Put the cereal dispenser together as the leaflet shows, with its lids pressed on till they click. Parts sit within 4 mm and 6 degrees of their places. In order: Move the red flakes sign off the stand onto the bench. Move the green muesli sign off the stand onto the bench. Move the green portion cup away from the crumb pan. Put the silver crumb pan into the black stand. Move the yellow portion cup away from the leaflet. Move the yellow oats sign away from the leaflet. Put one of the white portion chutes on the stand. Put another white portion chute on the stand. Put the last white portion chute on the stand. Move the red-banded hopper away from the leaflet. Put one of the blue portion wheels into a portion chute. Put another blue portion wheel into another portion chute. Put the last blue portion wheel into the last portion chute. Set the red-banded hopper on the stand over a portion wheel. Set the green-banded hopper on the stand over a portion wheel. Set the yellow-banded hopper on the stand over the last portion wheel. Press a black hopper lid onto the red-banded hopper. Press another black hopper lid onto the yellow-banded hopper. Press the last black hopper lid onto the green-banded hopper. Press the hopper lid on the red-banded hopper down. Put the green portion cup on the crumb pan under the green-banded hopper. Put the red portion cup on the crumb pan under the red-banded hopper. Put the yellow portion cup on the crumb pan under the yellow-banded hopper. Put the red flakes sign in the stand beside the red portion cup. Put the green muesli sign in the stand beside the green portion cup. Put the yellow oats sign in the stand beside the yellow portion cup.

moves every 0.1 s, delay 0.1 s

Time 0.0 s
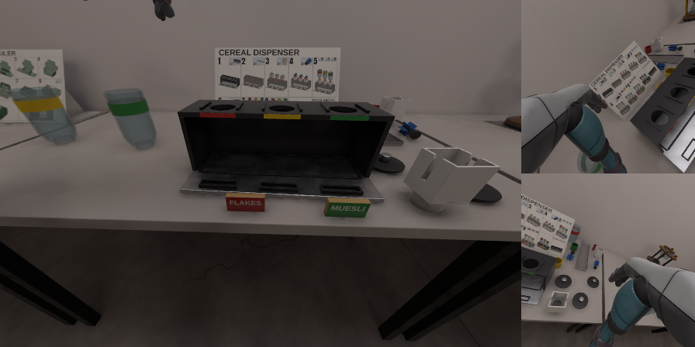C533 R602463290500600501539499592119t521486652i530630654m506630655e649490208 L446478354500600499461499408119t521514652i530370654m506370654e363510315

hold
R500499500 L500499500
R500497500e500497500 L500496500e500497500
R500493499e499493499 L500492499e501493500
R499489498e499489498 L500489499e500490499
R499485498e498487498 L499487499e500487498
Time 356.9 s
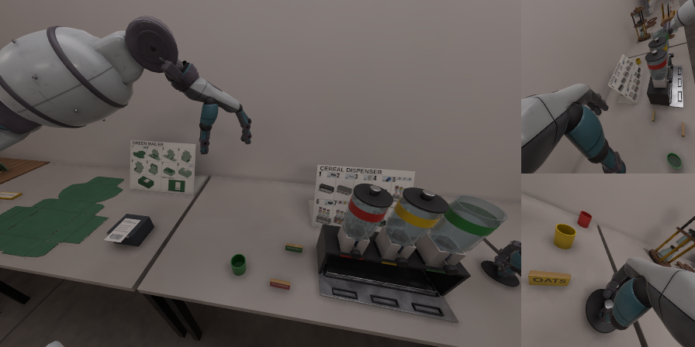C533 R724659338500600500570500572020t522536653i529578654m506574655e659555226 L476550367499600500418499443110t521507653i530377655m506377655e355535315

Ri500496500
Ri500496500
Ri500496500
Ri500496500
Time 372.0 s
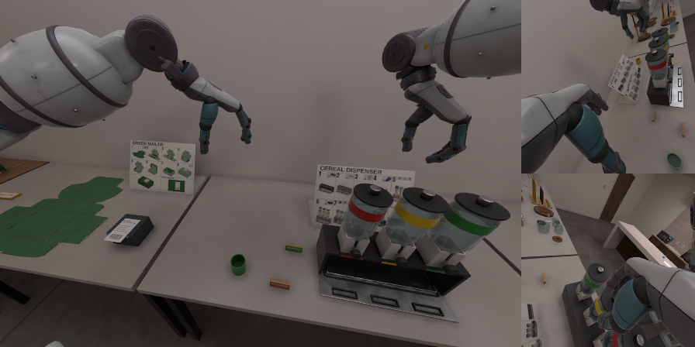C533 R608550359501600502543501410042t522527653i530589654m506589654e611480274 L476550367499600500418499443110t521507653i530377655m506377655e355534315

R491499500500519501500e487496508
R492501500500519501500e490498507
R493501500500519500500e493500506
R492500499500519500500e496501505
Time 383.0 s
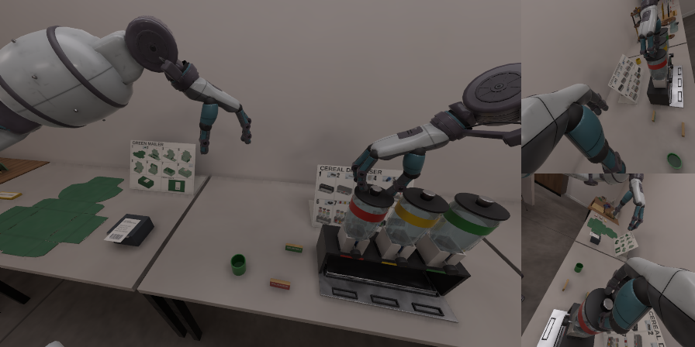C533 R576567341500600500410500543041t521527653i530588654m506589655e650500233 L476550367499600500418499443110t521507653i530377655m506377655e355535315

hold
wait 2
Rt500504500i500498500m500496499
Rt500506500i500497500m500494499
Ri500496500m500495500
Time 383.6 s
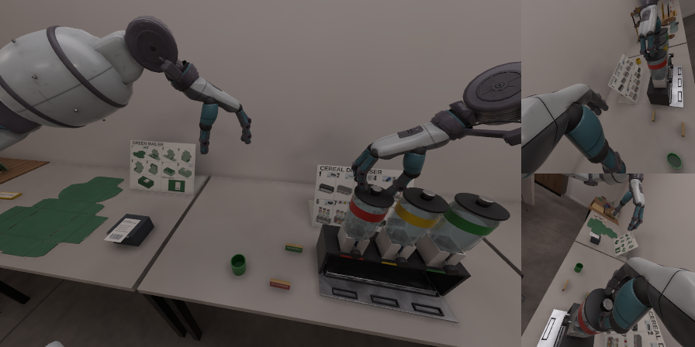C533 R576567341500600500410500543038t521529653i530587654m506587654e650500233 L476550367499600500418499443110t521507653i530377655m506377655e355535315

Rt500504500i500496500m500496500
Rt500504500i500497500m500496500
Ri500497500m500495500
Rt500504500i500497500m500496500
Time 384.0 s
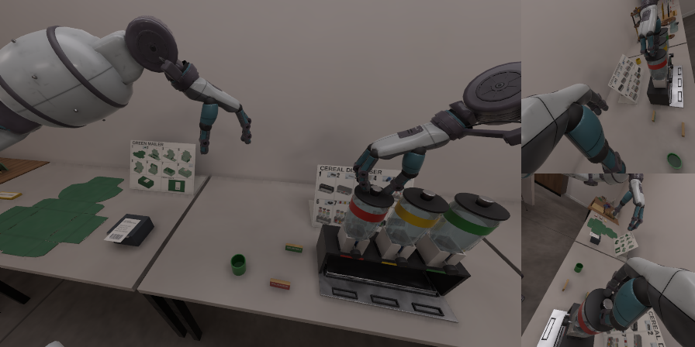C533 R576567341500600500410500543027t522535653i529583654m506581654e650500233 L476550367499600500418499443110t521507653i530377655m506377655e355535315

Rt500504500i500497500m500496500
Rt500504500i500496500m500495500
Rt500504500
Rt500499500i500496500m500495500
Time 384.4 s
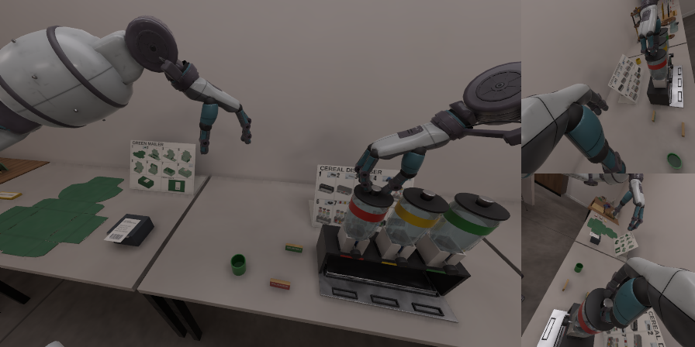C533 R576567341500600500410500543018t522539653i529579654m506575654e650500233 L476550367499600500418499443110t521507653i530377655m506377655e355535315

Ri500501500m500495500
Rt500507498i500498499m500499499
Rt501516496i500494498m500498498
Rt501513497i500495499m500499499
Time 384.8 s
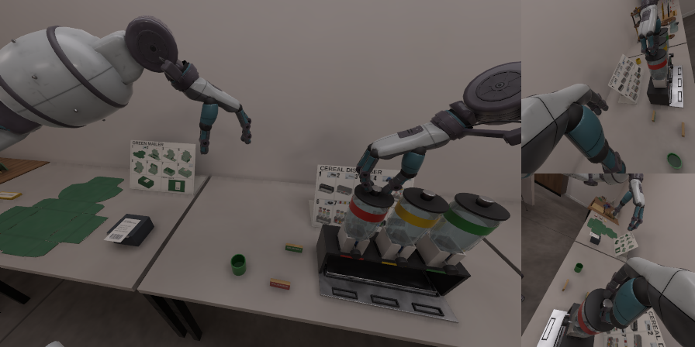C533 R576567341500600500410500543015t522540653i529578654m506574654e650500233 L476550367499600500418499443110t521507653i530377655m506377655e355535315

Rt501511497i500494498m500497498
Rt501511497i500493498m501496498
Ri500492498m501495498
hold
Rm500496499
hold
R500499500t500513496
R500498500
R501497501
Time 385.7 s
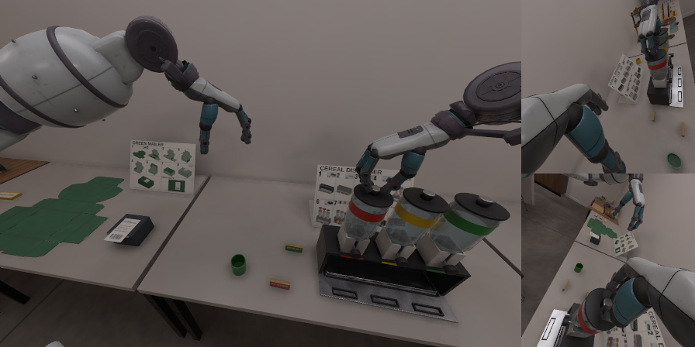C533 R576567341500600500410500543014t522541653i530577654m506574654e650500233 L476550367499600500418499443110t521507653i530377655m506377655e355535315

R501498502t501513496i500491497m500495498
R501499502
R501501502t501514496
R501501501
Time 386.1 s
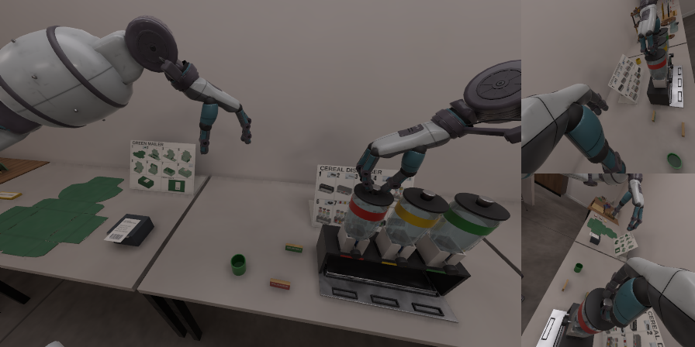C533 R576566341500600500410500543014t522541653i530577654m505573654e650500233 L476550367499600500418499443110t521507653i530377655m506377655e355535315

R500502500
hold
hold
hold
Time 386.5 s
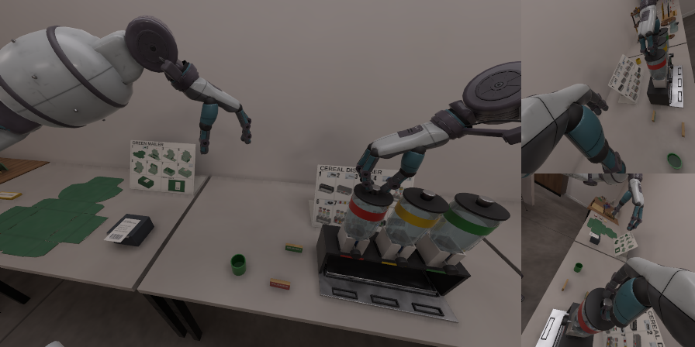C533 R576567342500600500410500543013t522541653i531577654m505573654e650500234 L476550367499600500418499443110t521507653i530377655m506377655e355535315

hold
Rt501507498i499495499m500498499
Rt499500500i500499500m500499500
Rt500499500i500501500m500501500
hold
Rt500500499i500501500m500502500
Rt500499500i500501500m500502500
Rt500495500i500505500m500506500
Rt500490500i500511500m500511500
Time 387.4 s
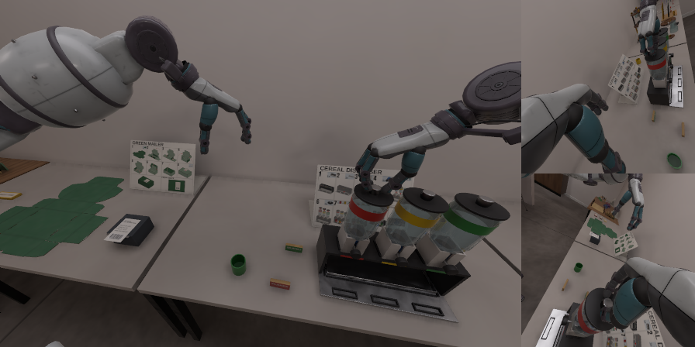C533 R576567342500600500410500543020t522537653i531580654m505576654e650500234 L476550367499600500418499443110t521507653i530377655m506377655e355535315

Rt500488500i500512500m500513500
Rt500492500i499507500m501509500
Rt500497500i499502500
Ri500498500
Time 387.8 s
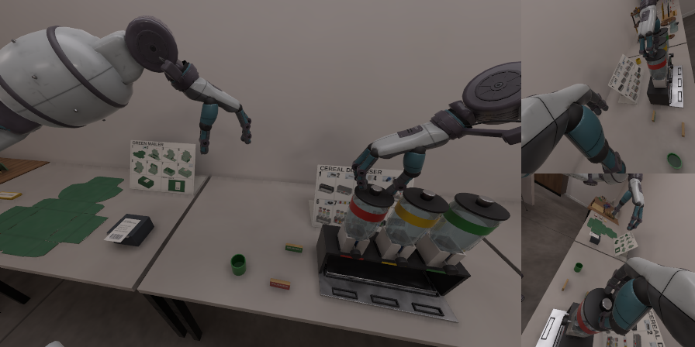C533 R576567342500600500410500543042t522527653i530591654m506589654e650500234 L476550367499600500418499443110t521507653i530377655m506377655e355535315

hold
R500499500
hold
R500498500
R500498500
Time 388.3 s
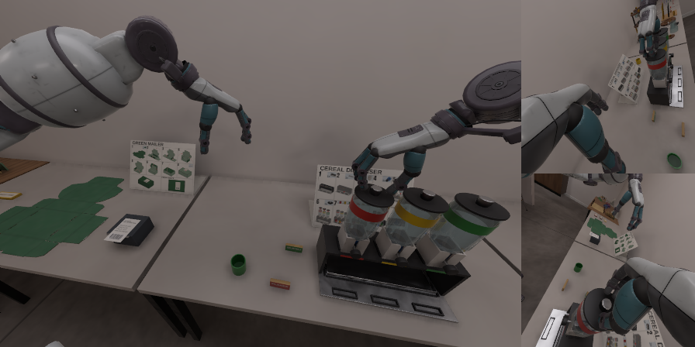C533 R576567342500600500410500543041t522527653i530589654m506589654e650500234 L476550367499600500418499443110t521507653i530377655m506377655e355535315

R500498500
R500499500
hold
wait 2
R500488500
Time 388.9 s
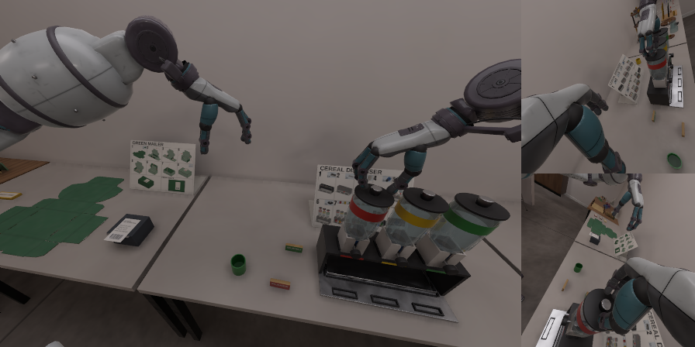C533 R576566342500600500410500543041t522527653i530589654m506589654e650500233 L476550367499600500418499443110t521507653i530377655m506377655e355535315

R500474500
R499459499
R499455498e493481495
R500469499
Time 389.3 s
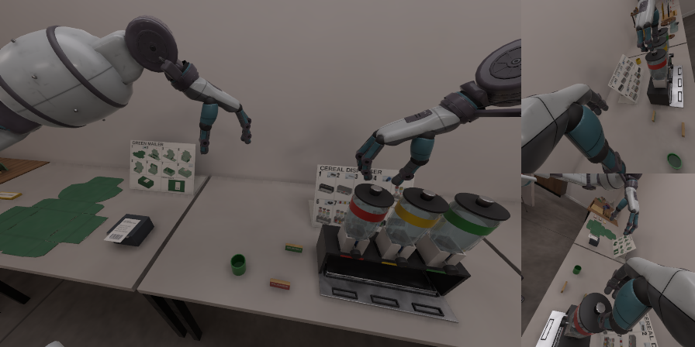C533 R576556342500600500410500543041t522527653i530589654m506589654e649497232 L476550367499600500418499443110t521507653i530377655m506377655e355534315

R500488500
hold
hold
hold
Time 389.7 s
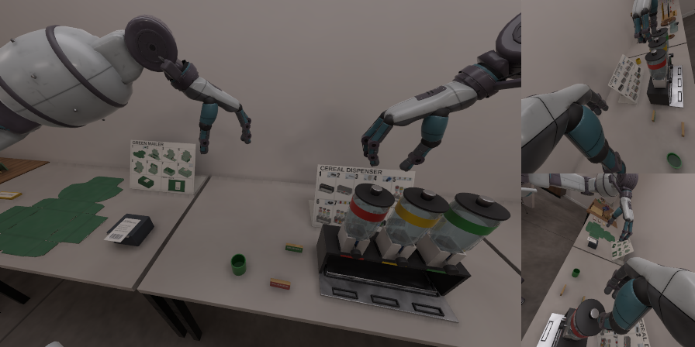C533 R576548341500600500410500543041t522527653i530589654m506589654e648493231 L476549367499600500418499443110t521507653i530377655m506377655e355534315

hold
R488503499502499499500t500496500i500505500m500504500 L489500504
R476507499503498499500t500492500i500508500m500508500 L477500510
R462512499505496498500t500489500i499511500m500511500 L463500516
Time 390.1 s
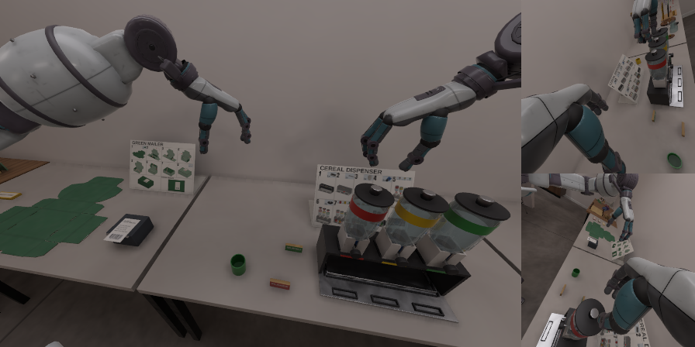C533 R573549341500600501409500542045t521525653i530591654m506591654e646492233 L473549368499600500418499443110t521507653i530377655m506377655e352535313

R453514499507495497500t500488500i499511500m500511500 L455500519
R447515498508493496500t500490500i500509500m500509500 L455500519
R446515497510492496500 L461500516
R446517497512491497500e484486519 L471500512
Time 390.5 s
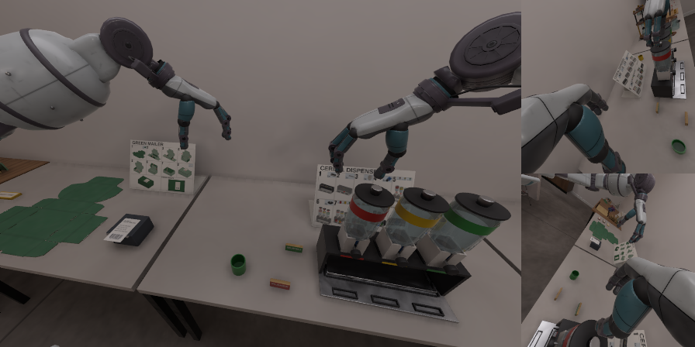C533 R557554341504599510407500536069t521513653i530603654m506603654e644490238 L458549375499600500418499443110t521507653i530377655m506377655e348537305

R448519497513491497500 L480500509
R449521496513490497500 L490500504
R449525496514489498500
R451528497515489498500 L500500501
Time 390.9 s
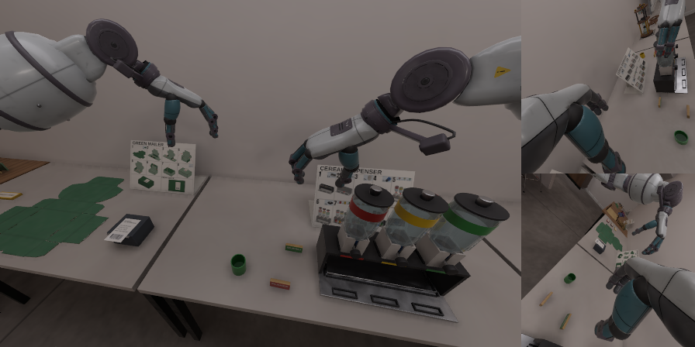C533 R532564341507595530402501521074t521510653i530605654m506605654e633482249 L448550379499600500418499443110t521507653i530377655m506377655e345538301

R457529497514490499500
R470522498510493500500
R485513498506496500500
R493507499504497500500
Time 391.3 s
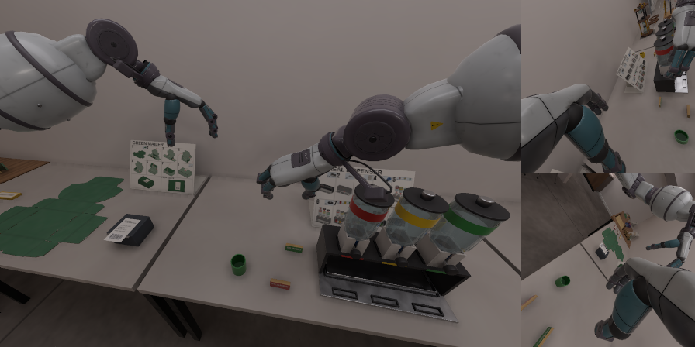C533 R517573340505589545401500510074t521510653i530605654m506605654e623475256 L448550379499600500418499443110t521507653i530377655m506377655e345538301

R495506499504497500500
R494507500503498500500
R493507501503498500500e481485504
R492508501503498500500e480485504
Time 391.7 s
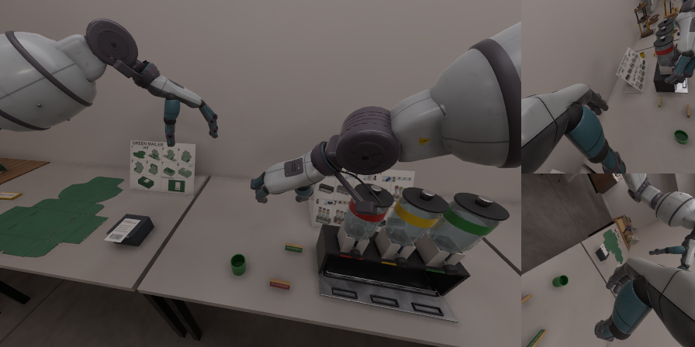C533 R514576340503587549400500507074t521510653i530605654m506605654e617470258 L448550379499600500418499443110t521507653i530377655m506377655e344538301

R493508499503498500500e481486504
R490509496502497500500e502510510
R489508496502497500500e532546516
R495509500502498500500e549572517 L502501500
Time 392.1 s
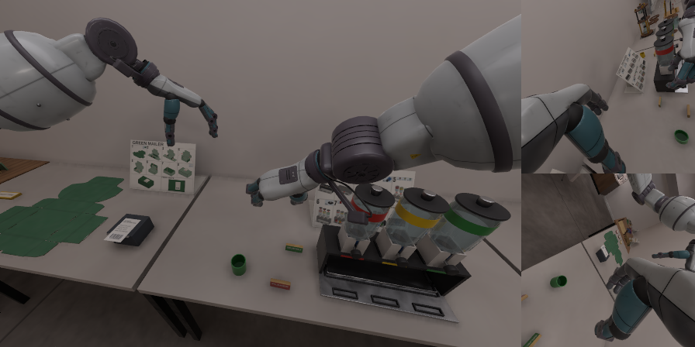C533 R510579340501585553400500503074t521510653i530605654m506605654e613467260 L449549379499600500418499443110t521507653i530377655m506377655e345538301

R497512502505498500500e541570515
R492518500506496500500e529568517
R485520499507495500500e522567518
R483521499507495500500e515563517 Le500499499
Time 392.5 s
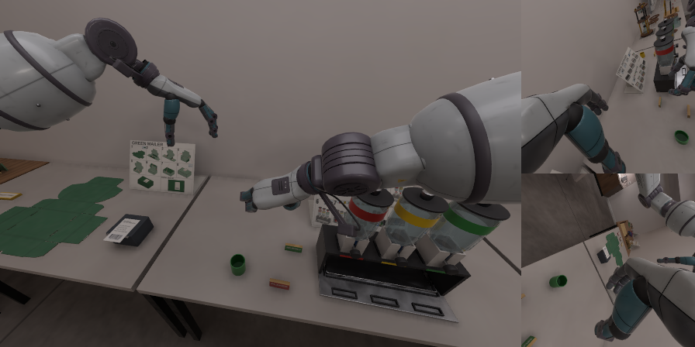C533 R506584340499582558400500499074t521510653i530605654m506605654e627495267 L448549379499600500418499443110t521507653i530377655m506377655e344538301

R483525499509494501500e510562515
R482536497510493502500e507569515
R480542498512492502500e503573514
R479547498513491502500e499576511
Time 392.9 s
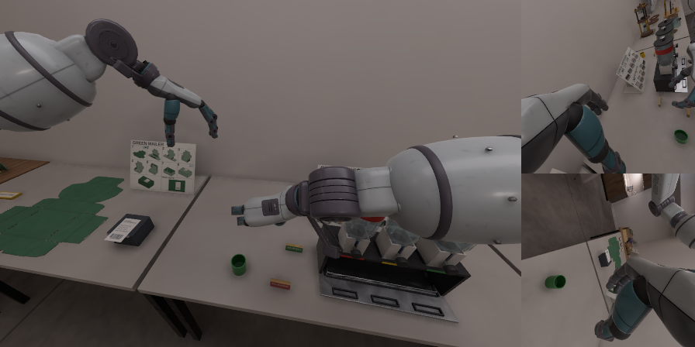C533 R498598340492573568401500489074t521510653i530605654m506605654e632529276 L448550379499600500418499443110t521507653i530377655m506377655e345538301

R478551497513490502500e498581505
R477554496512490502500e496581500
R478552497511491503500e493577495
R480550498510493503500
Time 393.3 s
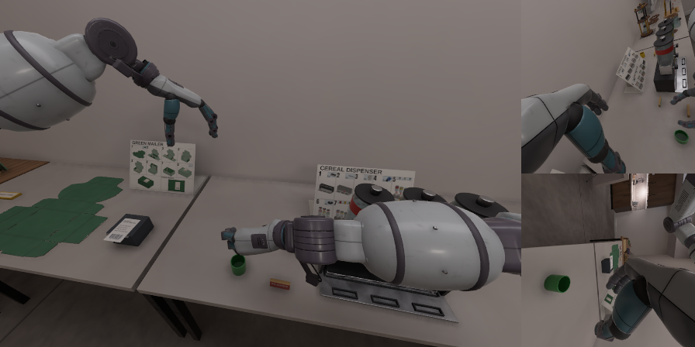C533 R489615339482562577403500478074t521510653i530605654m506605654e631554278 L448549379499600500418499443110t521507653i530377655m506377655e345538301

R482548498508494502500e490574485
R485544498506495502500e489568481
R488540498505497502500e489559479
R492532499503498501500e491546480
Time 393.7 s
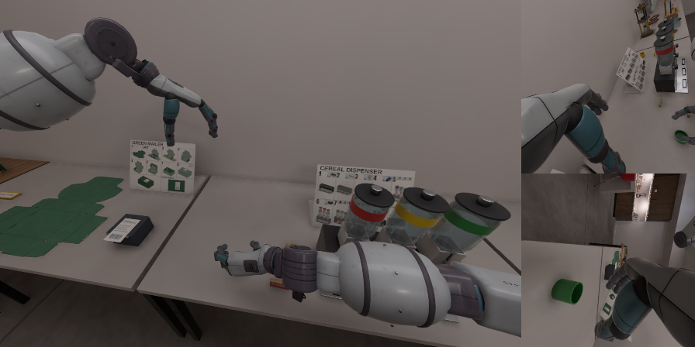C533 R481635339474552581405500469074t521510653i530605654m506605654e627583272 L448549379499600500418499443110t521507653i530377655m506377655e345538301

R497524499e493533483
R499514499
hold
R500501500
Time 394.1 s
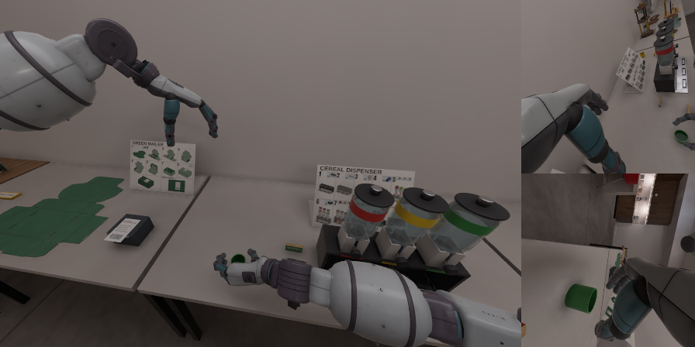C533 R480645339472550582405500468074t521510653i530605654m506605654e624598266 L448550379499600500418499443110t521507653i530377655m506377655e345538301

hold
hold
hold
R501509500e499510494
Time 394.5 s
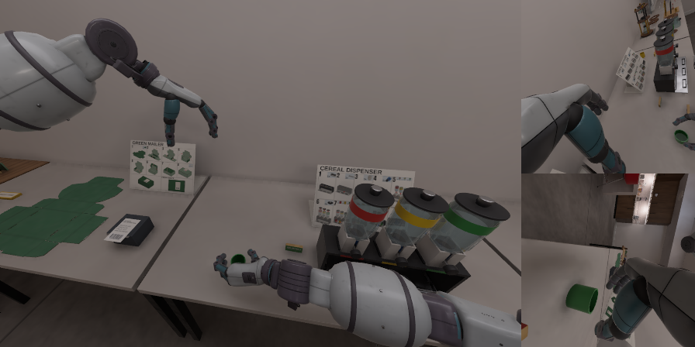C533 R480646339472550582405500468074t521510653i530605654m506605654e624598266 L448550379499600500418499443110t521507653i530377655m506377655e345538301

R501519500e497520488
R501527499e494527483
R501527500e493528481
R501524499e493526482
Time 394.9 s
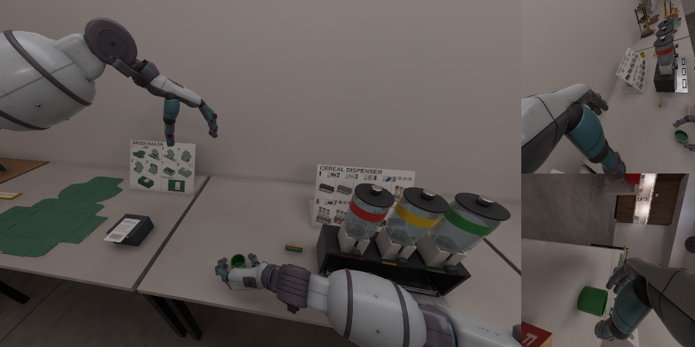C533 R480655339472550582405500467074t521510653i530605654m506605654e622608260 L448549379499600500418499443110t521507653i530377655m506377655e345538301

R501518500e494520486
R500510500e496511492
Re498504497
hold
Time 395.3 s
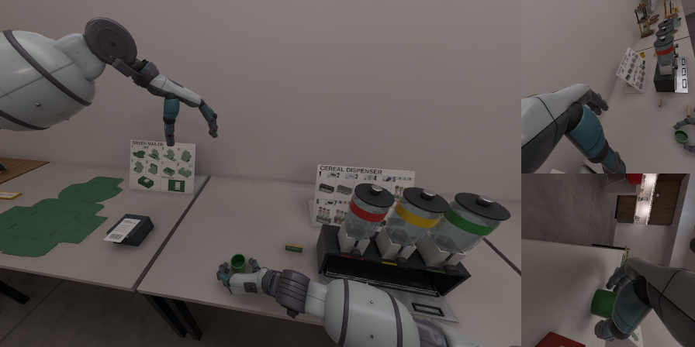C533 R480660339472549582405500468074t521510653i530605654m506605654e620613256 L448549379499600500418499443110t521507653i530377655m506377655e345538301

hold
Rt500504500i500497500m500498500
Rt500507500i500494500m500495500
Rt500507500
Rt500505500i500495500m500495500
Rt500504500i500495500m500495500
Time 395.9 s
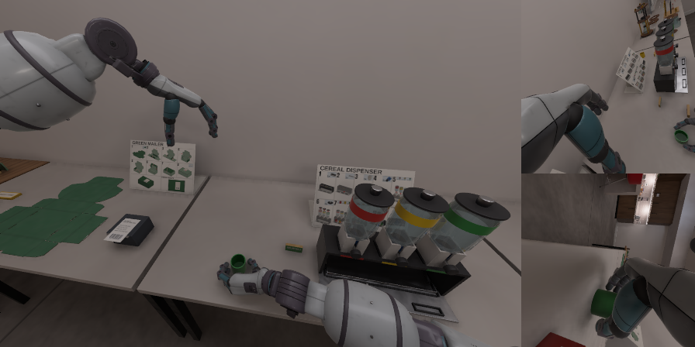C533 R480660339472550582405500468064t522516653i530600654m506601654e620613256 L448549379499600500418499443110t521507653i530377655m506377655e345538301

Rt500504500i500495500m500495500
Ri500495500m500495500
Rt500503500i500495500m500495500
Rt500503500i500496500m500495500
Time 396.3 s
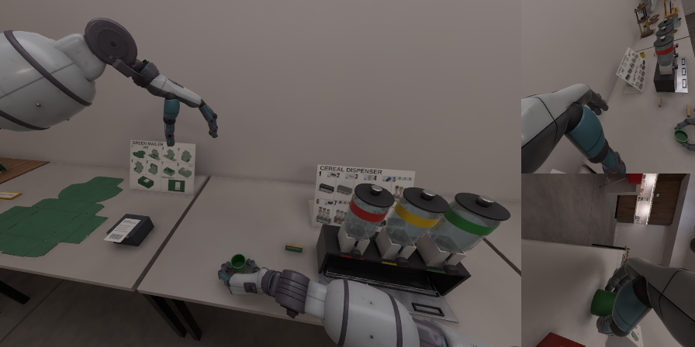C533 R480660339472550582405500468054t522520653i530595654m506595654e620613256 L448549379499600500418499443110t521507653i530377655m506377655e345538301

Rt500499500i500501500m500495500
Rt500502500i500499500m499500500
Rt500508499i500496499m500499499
Rt501515498i500492499m500498499
Rt501515498i500492499m500496499
Ri499491499m500495499
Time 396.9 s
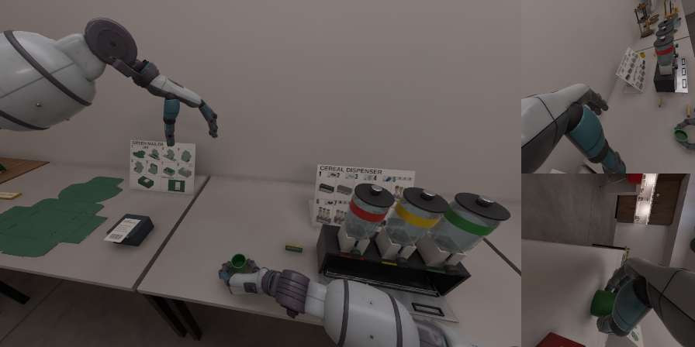C533 R480660339472550582405500468050t522522653i530592654m506593654e620613256 L448549379499600500418499443110t521507653i530377655m506377655e345538301

Ri499490499m500494499
hold
Rt501514498
hold
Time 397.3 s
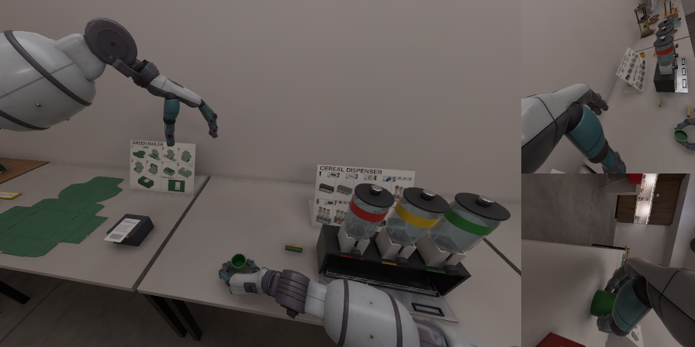C533 R480660339472550582405500468049t522522653i530592655m506592654e620613256 L448549379499600500418499443110t521507653i530377655m506377655e345538301

R500498500
R500488500e500504496
R503477499e501507489
R518473494500501500500e513501481
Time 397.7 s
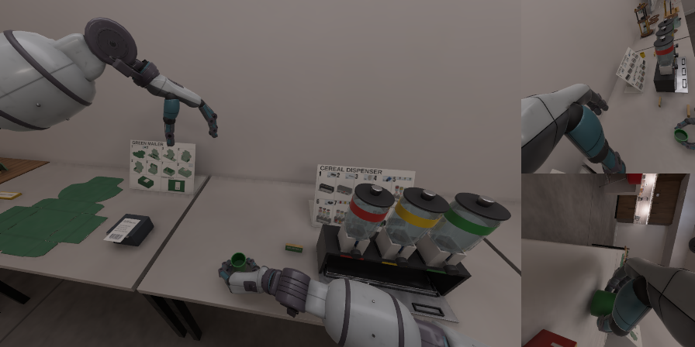C533 R480657339472550582405500468049t522522653i530592655m506592654e620613255 L448549379499600500418499443110t521507653i530377655m506377655e345538301

R535475490500502500500e527488475
R547483487500503500500e536480469
R552489486500504500500e538476464
R554496484500505501500e536477459
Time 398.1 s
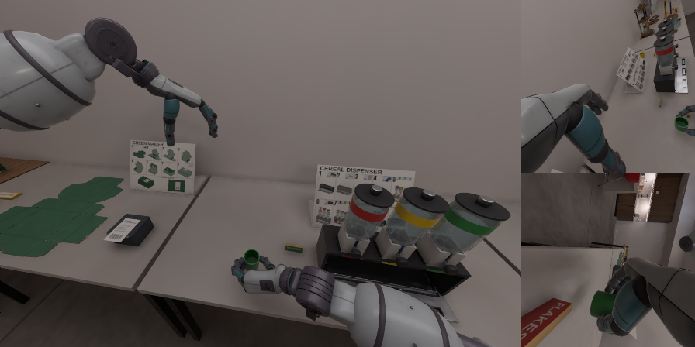C533 R498647334476550583404500472049t522522653i530591655m505592654e634607242 L448550379499600500418499443110t521507653i530377655m506377655e345538301

R555497484500505500500e534476457
R555498484500505500500e531476456
R554498485501506500500e528475455
R554499485501506500500
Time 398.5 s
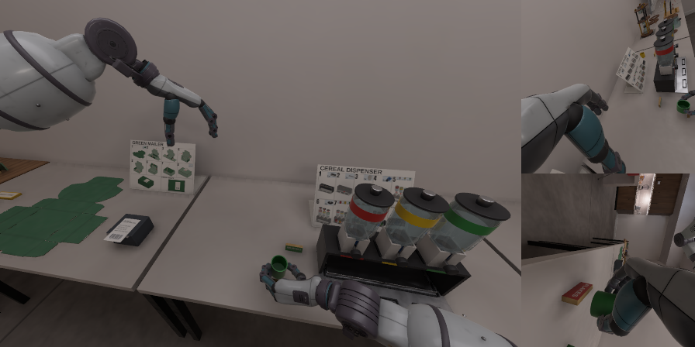C533 R519646328481550585402500478049t522522653i530591655m505592654e645599228 L448549379499600500418499443110t521507653i530377655m506377655e345538301

R554499485500506500500t500514498
R554499484500507500500e519471455
R554499484500507500500
R555499485500507499500
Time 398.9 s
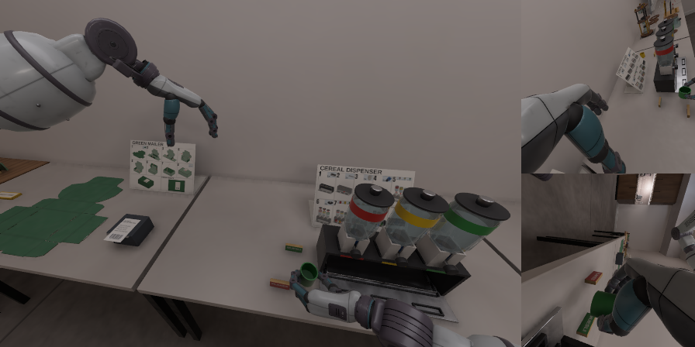C533 R545646320490549586401500489049t521522653i530591655m505592654e656584204 L448550379499600500418499443110t521507653i530377655m506377655e345538301

R555499485500507499500
R554499485500507500500
R554499485500507500500
R554499485500507500500
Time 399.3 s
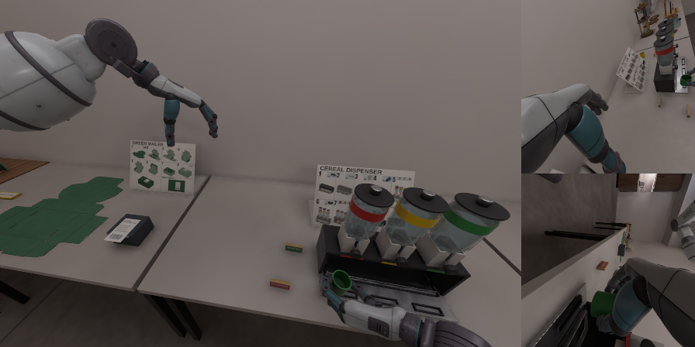C533 R566645315498549587400500497049t521522653i529591655m505592654e660573192 L448550379499600500418499443110t521507653i530377655m506377655e345538301

R554498485500507500500e504462474
R551498487500506500500e502468474
R547499487500505499500e500474476
R546499487500505499500e499476476
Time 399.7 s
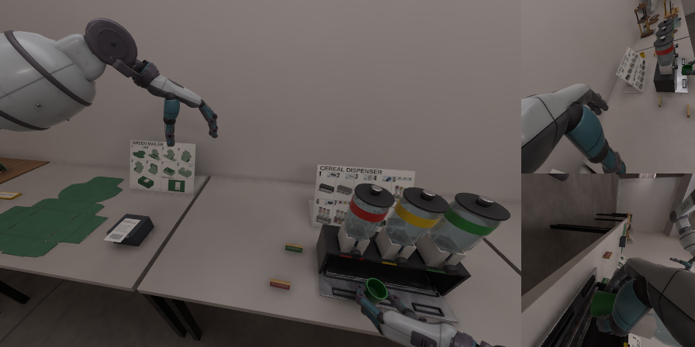C533 R590645308506549587400500507049t521522653i529591655m505592654e662555178 L448549379499600500418499443110t521507653i530377655m506377655e345538301

R547500488500505500500
R549499489500505500500
R552500489499505500500
R553501491500505500500
